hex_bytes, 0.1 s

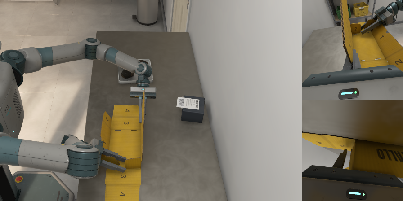R -74 1287 922, 86 52 0, 0 0 100, 45. L 7 1238 1147, 0 55 -83, -100 -2 -1, 3. Base. Camera 1316, 3 69 72, 100 -4 0

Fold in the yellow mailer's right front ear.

7D181285E800800800A50800800800800800800FFF800800800
